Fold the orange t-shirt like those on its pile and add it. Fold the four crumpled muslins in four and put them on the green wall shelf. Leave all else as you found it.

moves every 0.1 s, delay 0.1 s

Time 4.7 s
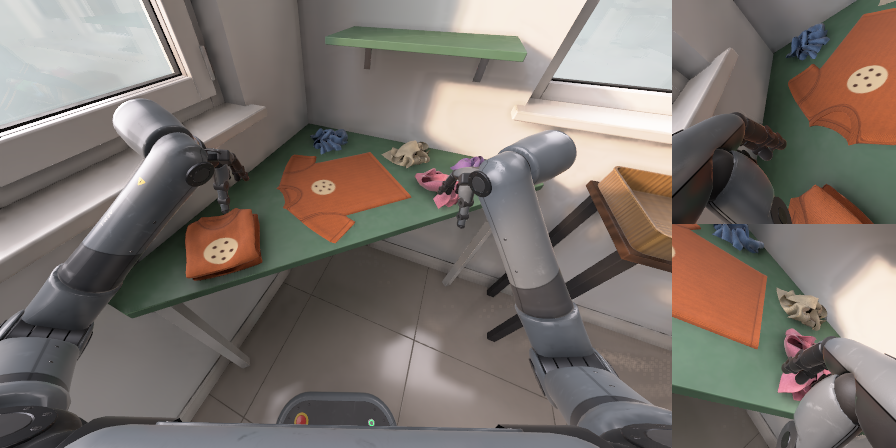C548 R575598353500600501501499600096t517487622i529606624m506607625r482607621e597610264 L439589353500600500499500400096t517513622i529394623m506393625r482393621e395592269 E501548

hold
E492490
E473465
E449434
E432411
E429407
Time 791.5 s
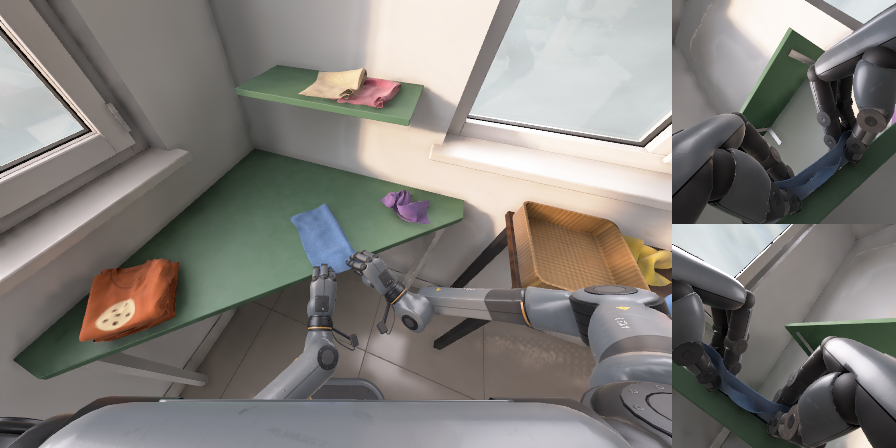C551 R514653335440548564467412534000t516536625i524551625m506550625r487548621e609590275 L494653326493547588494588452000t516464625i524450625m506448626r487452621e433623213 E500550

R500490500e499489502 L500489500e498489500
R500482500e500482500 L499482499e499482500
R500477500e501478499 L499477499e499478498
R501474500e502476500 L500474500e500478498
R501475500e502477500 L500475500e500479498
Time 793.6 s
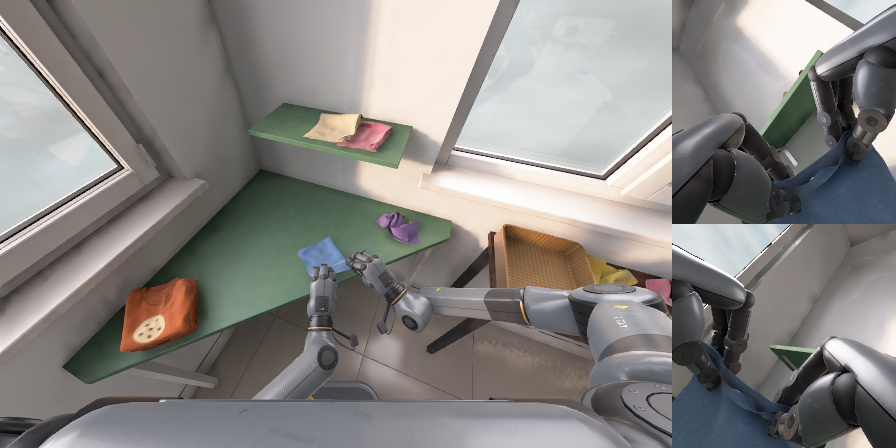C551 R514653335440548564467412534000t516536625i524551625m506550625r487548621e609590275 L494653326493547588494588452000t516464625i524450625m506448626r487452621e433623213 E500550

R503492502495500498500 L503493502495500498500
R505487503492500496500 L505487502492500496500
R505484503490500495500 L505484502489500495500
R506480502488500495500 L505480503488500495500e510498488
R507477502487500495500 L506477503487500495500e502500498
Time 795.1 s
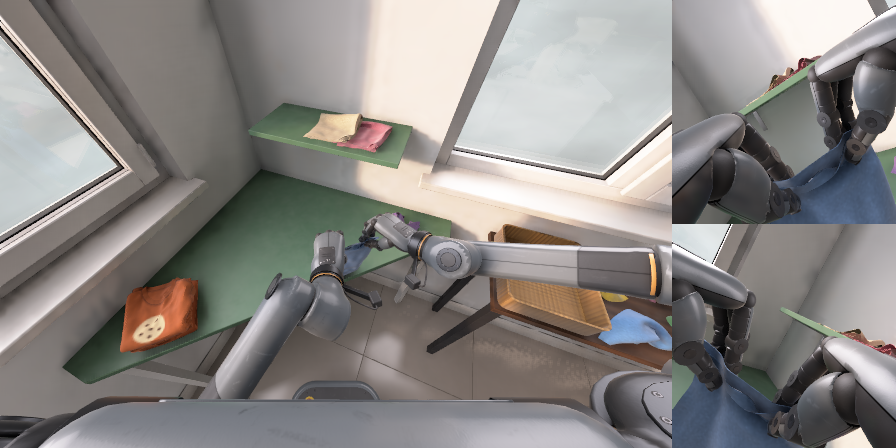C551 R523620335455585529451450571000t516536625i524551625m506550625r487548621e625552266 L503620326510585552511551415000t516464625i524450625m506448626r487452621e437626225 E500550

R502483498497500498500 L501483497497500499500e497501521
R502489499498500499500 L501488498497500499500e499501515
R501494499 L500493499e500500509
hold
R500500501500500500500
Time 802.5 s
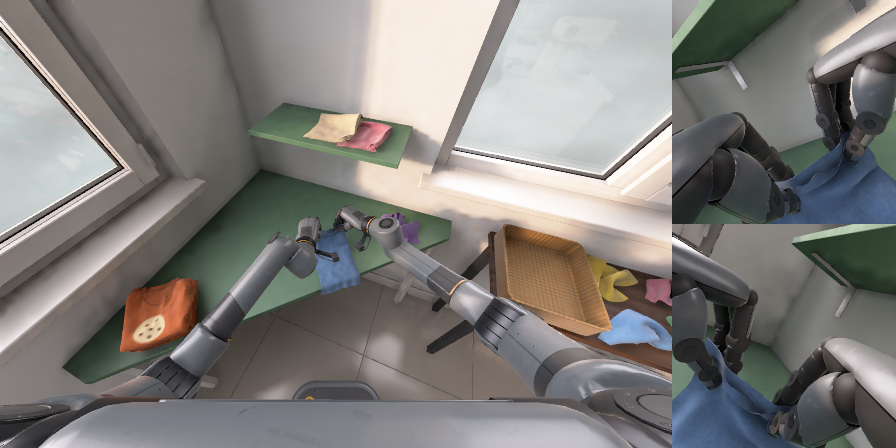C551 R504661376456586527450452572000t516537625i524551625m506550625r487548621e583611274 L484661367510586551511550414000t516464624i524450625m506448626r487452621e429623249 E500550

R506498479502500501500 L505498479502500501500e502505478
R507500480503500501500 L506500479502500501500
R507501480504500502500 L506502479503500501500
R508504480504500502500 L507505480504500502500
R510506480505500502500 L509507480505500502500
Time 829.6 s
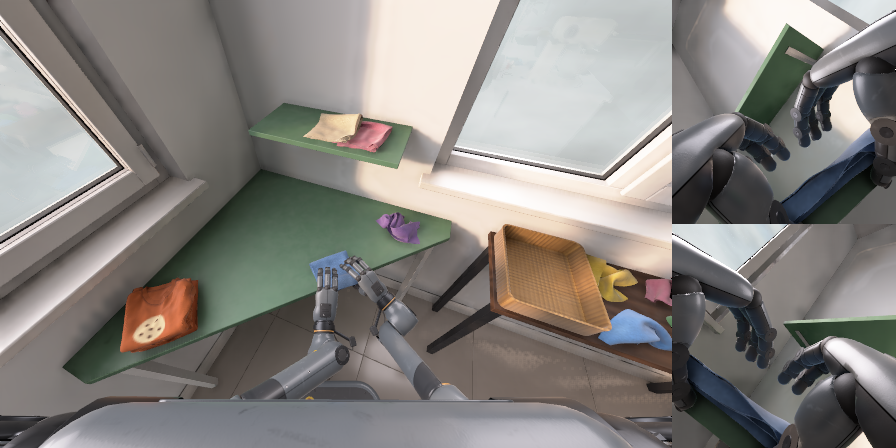C551 R513682340440548564467412534071t517503624i528590624m506591625r484590621e564627236 L495682331493548587494587452069t517496624i527410625m506410625r483409621e441627232 E500550

R500496500 L500496500
hold
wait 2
R501500500t500504500i499494500m500495500r500496500 L500500499t500496500i499506500m500505500r500505500
R502501500
Ri499494500m500495500r500496500 L500501498i499506500m500505500r500505500
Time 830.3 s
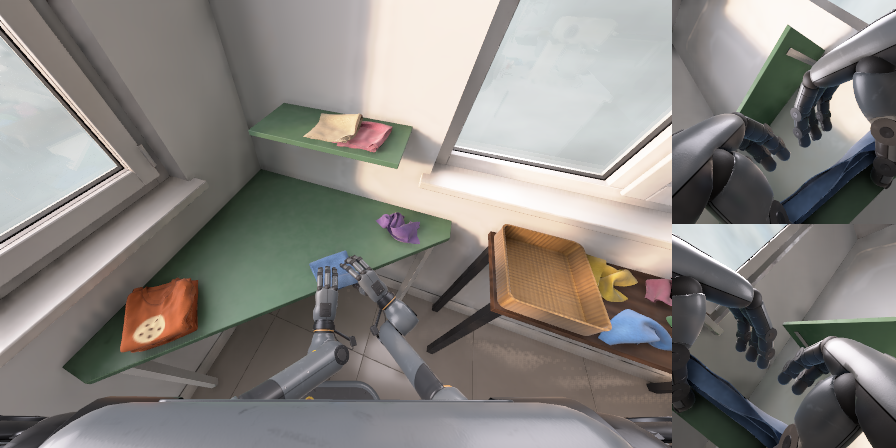C551 R514681340440548564467412534066t517505624i527587625m506588625r484589621e564627235 L495681331493548587494587452065t517495624i527413625m506412625r484412621e440627231 E500550

R501501499t500503500i499494500m500495500r500495500 L499501498t500496500i499505500m500505500r500505500
R501501499t500503500i499495500m500495500r500495500 L499501498i499505500m500505500r500505500
R501501499t500503500i500495500m500495500r500495500 L500501499t500497500i500505500m500505500r500505500
R501500499t500503500i500495500m500495500r500495500 L500501499t500496500i500505500m500506500r500505500
R501501499t500504500i500495500m500495500r500495500 L500501499i500505500m500506500r500505500
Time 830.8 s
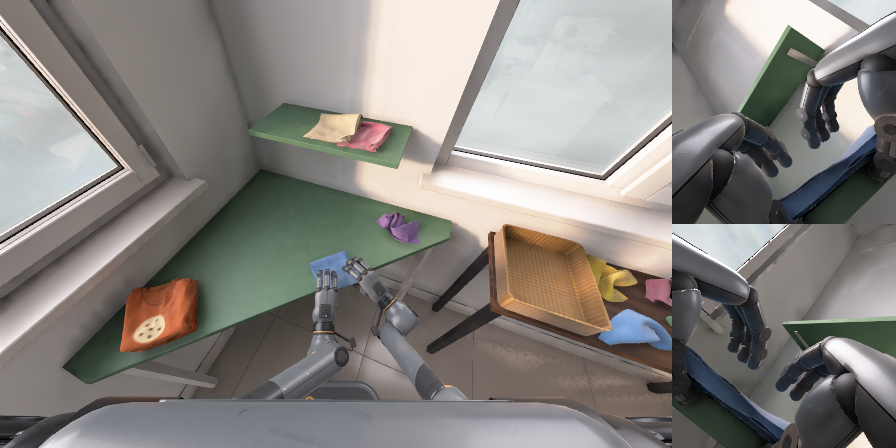C551 R514682339440548564467412534054t517509624i526579625m506581625r484582621e564627235 L495682330493548587494587452053t517490624i526421625m506420625r484419621e440627231 E500550

R501501499i500495500m500495500r500495500 L500501498t500496500i500505500m500506500r500505500
R501501499t500504500i500495500m500495500r500495500 L500501498t500496500i500505500m500506500r500505500
R501501499t500504500i500495500m500495500r500495500 L500501498t500496500i500505500m500506500r500505500
R501502499t499505500i500496500m500495500r500495500 L500502498t500495500i500505500m500506500r500505500
R501501499t499505500i500496500m500495500r500494500 Lt500495500i500505500m500506500r500505500
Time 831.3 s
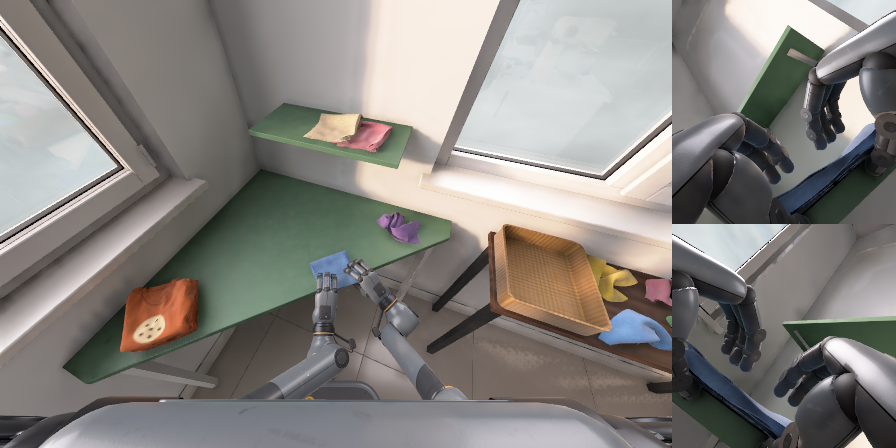C551 R515682339440548564467412534041t517514624i526571625m506573625r485574621e564627235 L495682330493548587494587452038t517484624i526429625m506430625r485427621e440627231 E500550

R501501499t500505500i500496500m500495500r501494500 L500501499t500495500i500505500m500506500r500505500
R501501499t500506500i500496500m500495500r501494500 L499501499t500495500i500505500m500506500r500505500
R501501499t500506500i500496500m500495500r501494500 L499502498t500494500i500505500m500506500r500505500
R501501499t500506500i500495500m500495500r501494500 Lt500494500i500505500m500506500r500505500
R501502499t500506500i500495500m500495500r501494500 L500501499t500494500i500505500m500506500r500505500
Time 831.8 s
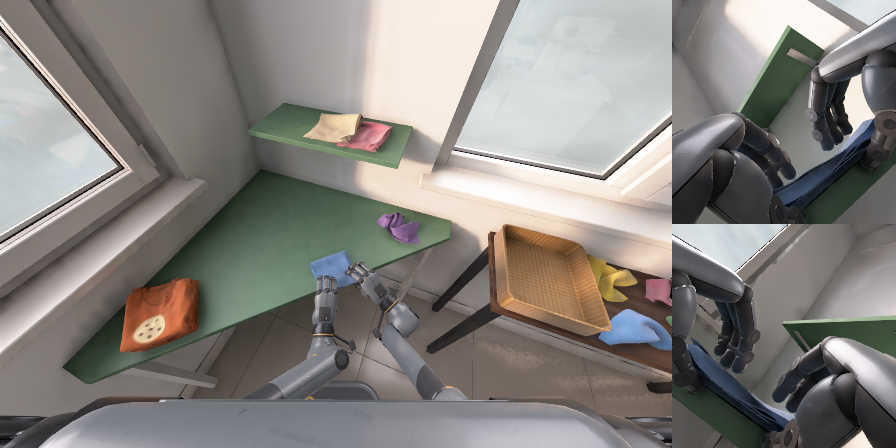C551 R515683338440548564467412534026t517523624i525565625m506565625r486565621e565627235 L495683329493548587494587452022t517477624i525437625m506439625r486435621e440627230 E500550

R501502499t500506500i500495500m500495500r501494500 L500501499t500494500i500505500m500506499r500506500
R501501499t500506500i500495500m500494500r501494500 L500502498t500494500i500505500m500506499r500506500
R501501499t500506500i500495500m500494500r501494500 Lt500494500i500505500m500506500r501506500
Rt500506500i500495500m500494500r501494499 L499501499t500494500i499505500m500505500r501506500
R501501499t500506500i500495500m500494500r501494499 L499501499t500494500i499506500m500505500r501506500
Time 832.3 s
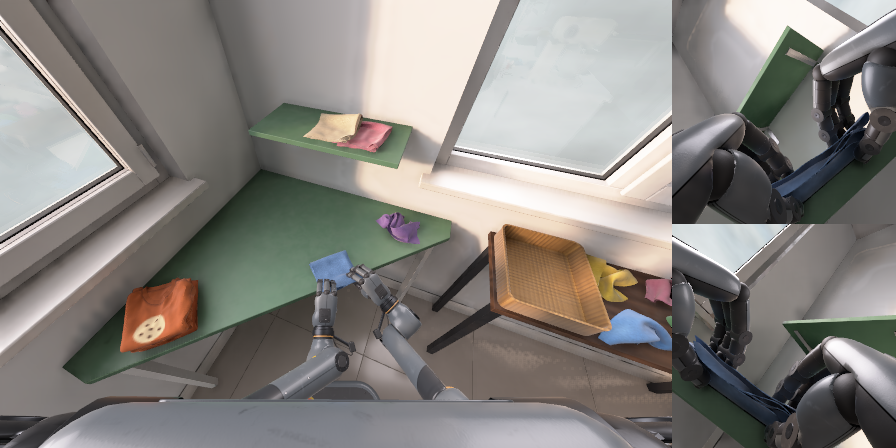C551 R516684338440548564467412534009t517531624i524557625m506557625r487555622e565627235 L495684328493548587494587452005t517468624i524444625m506448625r487443621e441627230 E500550

R501501499t500506500i500495500m500494500r501494500 L500501498t500494500i499506500m500504500r501506500
R501502499t500507500i499494500m500494500 L500501498t500493500i499506499r501506499
Rt500508499i499493499m500494499r500497500 Lt500491499
R500500499t500509497i500494498 Lt501488497i499507498m500504498
Rt502521493i499488496m500492496 Lt502477492i499513495m500508496r500501500
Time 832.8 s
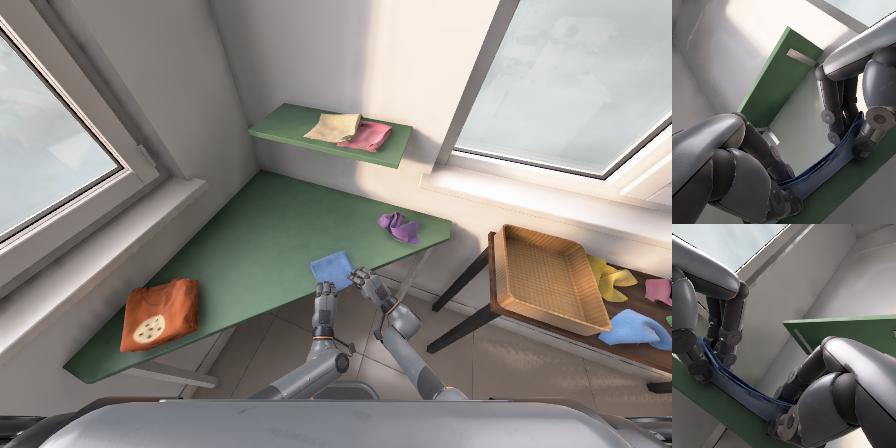C551 R516684337440548564467412534000t517535625i524553626m506551626r487548621e565627235 L495684327493548587494587452000t517465625i524448625m506449627r487452621e441627230 E500550

Rt504532487i499483493m500489494 Lt504468486i498519492m500511494
Rt504535485i499482492m500488494 Lt504466484i498521490m500512493
Li498520491
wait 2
Lt504466485
hold
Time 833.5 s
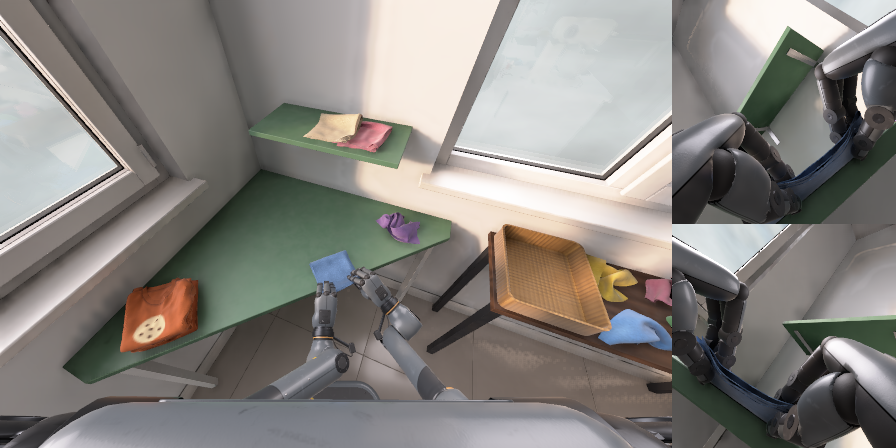C551 R516684337440548564467412534000t517536625i524551625m506551626r487548621e565627235 L495684327493548587494587452000t517464625i524449625m506450626r487452621e441627230 E500550

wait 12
Re513499503
R499500500e523497505
Re525496507
Re524496508
R499501499500499500500e523495510
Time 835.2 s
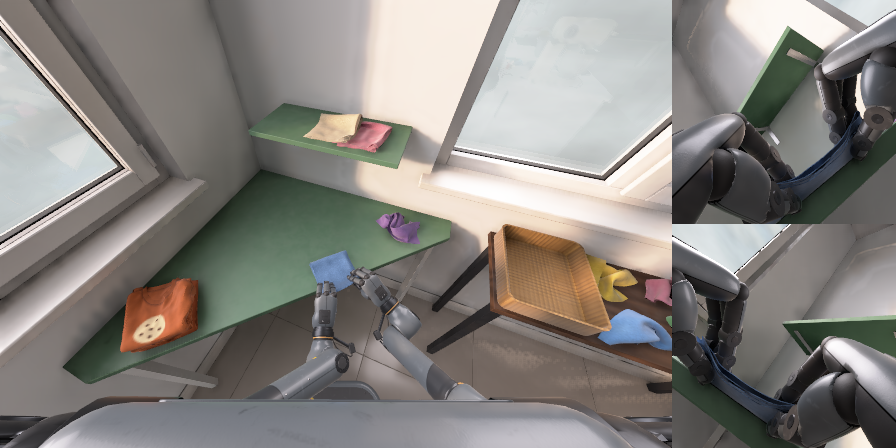C551 R516684337440547565467412534000t517536625i524551625m506551626r487548621e574625238 L495684327493548587494587452000t517464625i524449625m506450626r487452621e441627230 E500550

Re523493513
R499501499m500488493e522492514
R499501499499500500500e521491516
Re520490518
R500501499e518489521
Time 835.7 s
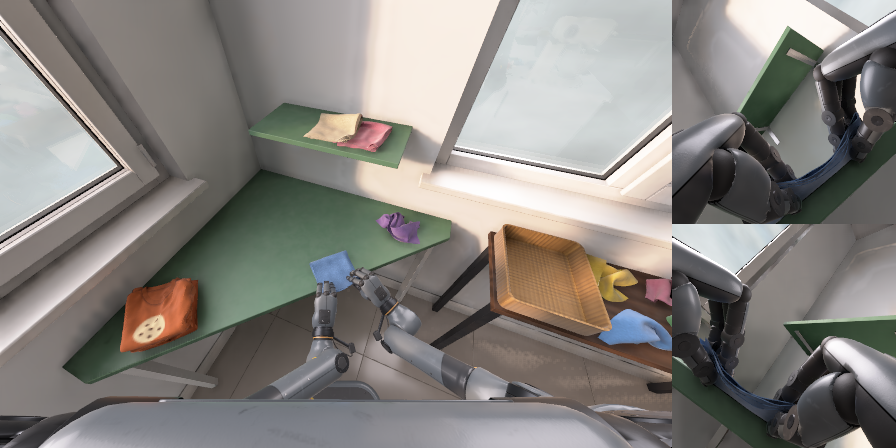C551 R516684337440547564467412534000t517536625i524551625m506551626r487548621e586621246 L495684327493548587494587452000t517464625i524449625m506450626r487452621e440627230 E500550

Re516488523
Re513487525
R500501499e511486527
R500498500499500499500e511487520 L500497500
R500492501498499499500 L500491501
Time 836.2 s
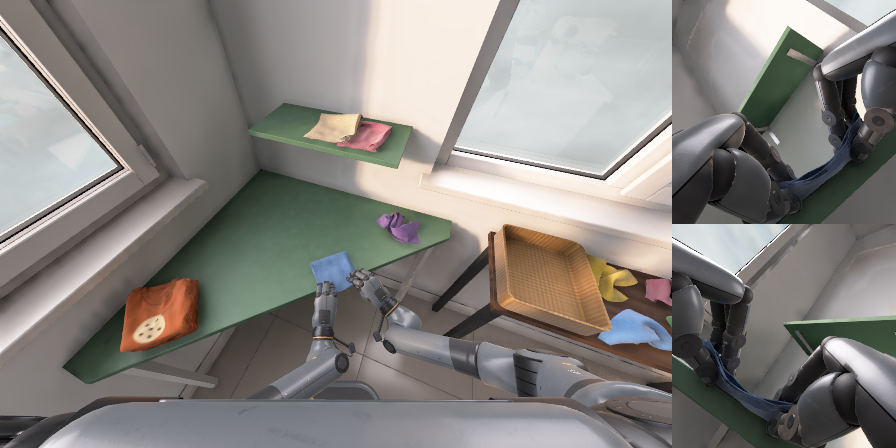C551 R517684337440547565467412534000t516536625i524551625m506551626r487548621e593614259 L495684327493548587494587452000t517464625i524449625m506450626r487452621e440627230 E500550

R498483501498499499500 L499483502499500499500e489498493
R497475503498500499500 L498476504498500499500e486497490
R495469506497500499500 L496471506497500499500e485496487
R492465509497501499500 L494466509497501499500
R490464512497501499500 L490465512498502499500
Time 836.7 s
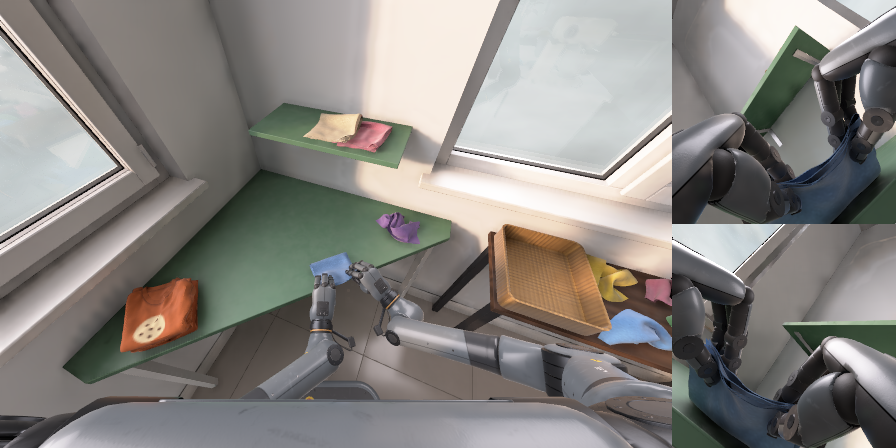C551 R514671340442552562465415538000t516536625i524551625m506551626r487548621e602609257 L493671330495552585495585448000t517464625i524449625m506450626r487452621e433625224 E500550

R488465513498501499500 L487465515498502499500
R486465513498502499500e505497496 L485467515497502498500
R485466511498503499500 L484467514498502498500
R484467508498503499500 L483467512499503499500e483494494
R483467506499504500500 L481468510499504500500e480493496
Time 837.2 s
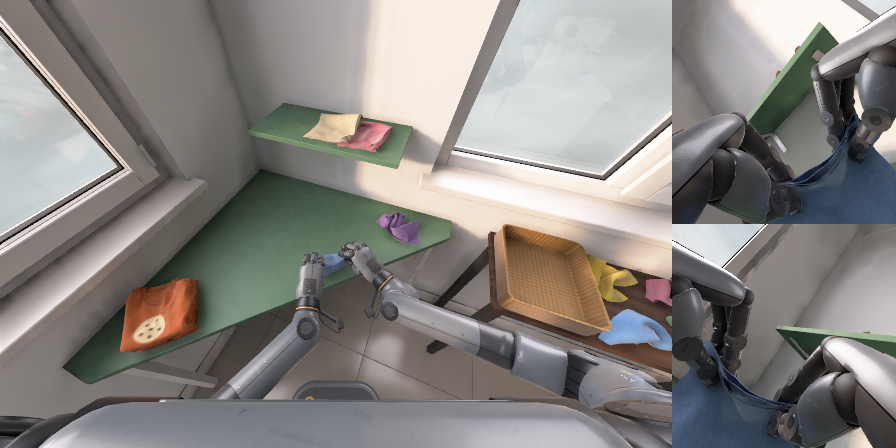C551 R507653346446556562465417544000t516536625i524551625m506551626r487548621e604608252 L485652338500555583495583445000t517464625i524449625m506450626r487452621e426622219 E500550

R481466505500505500500e491511489 L479468510499505500500e477492498
R480467505500505500500e496502505 L478469509499505500500e475490501
R479467504500505500500e500493521 L477469509500506500500
R479469504500506500500 L476470510500507500500
R478470504500506500500 L476470510500507500500
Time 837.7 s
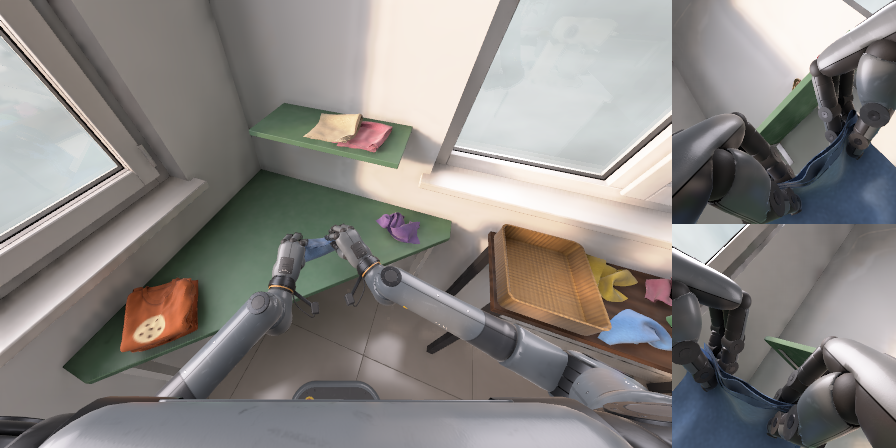C551 R496635348452556568471417548000t516536625i524551625m506551626r487548621e601609257 L474635342509556582488583445000t517464625i524449625m506450626r487452621e410616220 E500550

R478470503500506499500 L476470509500506499500
R478470503500506499500 L476469509500506499500
R479470503500506500500 L476469509500505500500
R479470504499505500500 L477469509500505500500
R479469504499505500500 L477469509500505500500
